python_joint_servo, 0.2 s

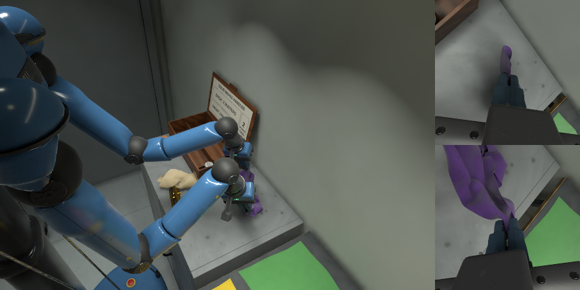R joints -1 8 119 -1 -104 -49, 526 -209 152, 38 -1 -93, 71 -64 30, 8. L joints -29 32 81 -10 -92 65, 632 -49 153, 39 -2 -92, 56 -79 26, 2. Torso joints 789. Base. Camera 171 -632 880, 38 66 -65, 87 -50 0
right.servo_j([-0.025, 0.133, 2.078, -0.019, -1.823, -0.853])
right.gripper.move(0.008)
left.servo_j([-0.510, 0.565, 1.412, -0.172, -1.609, 1.127])
left.gripper.move(0.002)
torso.move(0.789)
base.move(0.000, 0.000, 0.000)

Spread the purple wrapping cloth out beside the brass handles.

right.servo_j([-0.014, 0.172, 2.069, -0.011, -1.804, -0.945])
right.gripper.move(0.007)
left.servo_j([-0.502, 0.564, 1.450, -0.202, -1.618, 1.237])
left.gripper.move(0.000)
